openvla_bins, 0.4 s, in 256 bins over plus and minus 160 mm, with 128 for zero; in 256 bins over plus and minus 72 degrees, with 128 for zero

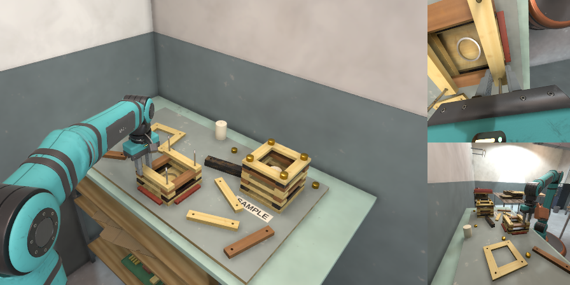R -231 87 1099, -3 82 57, -65 42 -63, 28. Base. Camera 789, 2 -82 -57

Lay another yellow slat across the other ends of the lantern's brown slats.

128 127 127 128 128 128 96 128 128 128
